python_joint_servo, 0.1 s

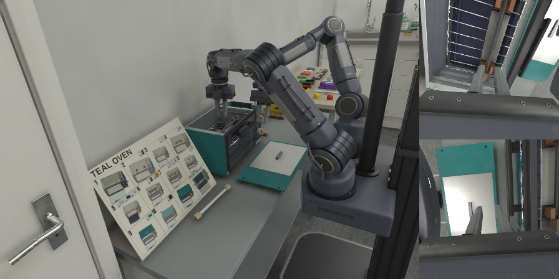R joints 13 26 48 109 -24 56 -44, 386 -33 165, 0 33 -95, 100 0 0, 23. L joints -14 38 17 71 -28 83 -46, 520 68 213, 0 0 -100, -99 -17 0, 17. Torso joints 443. Base. Camera -62 1040 667, 50 -74 -45, -85 -52 -9
right.servo_j([0.232, 0.447, 0.840, 1.896, -0.417, 0.986, -0.775])
right.gripper.move(0.023)
left.servo_j([-0.251, 0.664, 0.291, 1.235, -0.489, 1.456, -0.796])
left.gripper.move(0.017)
torso.move(0.443)
base.move(0.000, 0.000, 0.000)

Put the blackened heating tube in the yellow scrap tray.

right.servo_j([0.327, 0.494, 0.923, 1.751, -0.329, 1.036, -0.889])
left.servo_j([-0.188, 0.653, 0.346, 1.262, -0.520, 1.450, -0.943])
